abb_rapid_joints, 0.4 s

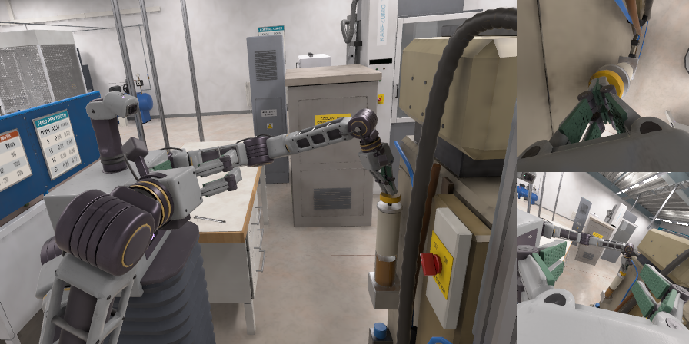R joints 27 57 33 117 -40 83 -30, 362 -319 1535, 20 98 -7, 97 -19 16, 112. L joints 89 22 -65 56 -115 90 -37, 808 187 1260, 37 -2 -93, -85 -40 -33, 0. Torso joints 462. Camera 520 -848 1729, -11 93 -36, 99 9 -8
T_ROB_R: MoveAbsJ [26.6,56.6,32.7,117.1,-40.1,82.9,-29.9], vmax, fine, tool0;
T_ROB_R: g_MoveTo 111.9;
T_ROB_L: MoveAbsJ [89.4,22.2,-64.9,56.0,-115.1,90.3,-37.1], vmax, fine, tool0;
T_ROB_L: g_MoveTo 0.0;
Set_torso [461.9];

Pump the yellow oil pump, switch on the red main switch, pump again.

T_ROB_R: MoveAbsJ [26.6,56.5,33.0,117.2,-40.0,83.0,-29.8], vmax, fine, tool0;
T_ROB_L: MoveAbsJ [91.1,21.5,-64.4,54.4,-114.3,91.3,-37.8], vmax, fine, tool0;
T_ROB_L: g_MoveTo 0.3;
